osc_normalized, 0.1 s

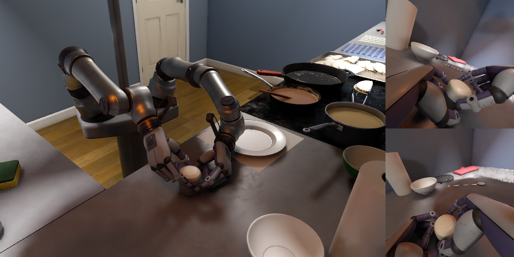R 766 -57 50, 31 56 -77, 84 -54 -6, 34, tips 16 12 137, 26 90 138, 5 36 96, -11 30 86. L 773 -42 18, 1 -89 -46, -99 5 -12, 28, tips 17 -14 137, 26 -86 138, 5 -32 79, -11 -28 71. Camera 1311 -328 564, -76 40 -52, 47 88 0

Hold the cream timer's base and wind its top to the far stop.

[-0.003, -0.004, 0.003, -0.006, -0.003, 0.008, 0.45, -0.003, 0.008, 0.000, -0.008, -0.014, 0.000, 0.000, 0.000, 0.000, 0.000, 0.000, 0.000, 0.000, 0.000, 0.000, 0.000, 0.000, 0.000, 0.76, 0.000, 0.000, 0.000, 0.000, 0.000, 0.000, 0.000, 0.000, 0.000, 0.000, 0.000, 0.000]
